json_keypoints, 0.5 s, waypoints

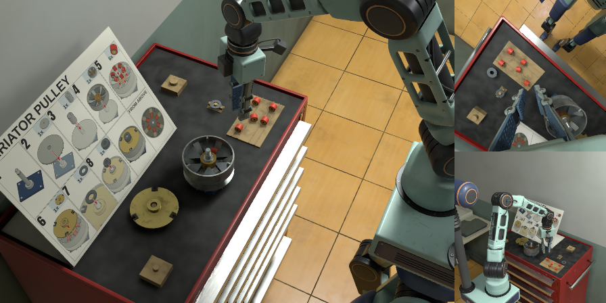R 481 -12 103, 1 1 -100, -82 57 0, 24. Base. Camera 89 809 1085, 29 -55 -78, -89 -46 0
{"arm": {"points": [480.6, -13.7, 222.6, 499.6, -25.0, 102.6, 463.3, 0.0, 102.6]}, "base": [0.0, 0.0, 0.000]}

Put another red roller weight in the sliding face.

{"arm": {"points": [476.1, -64.8, 188.6, 489.6, -82.3, 68.6, 463.8, -46.5, 68.6]}, "base": [0.1, -0.5, 0.001]}
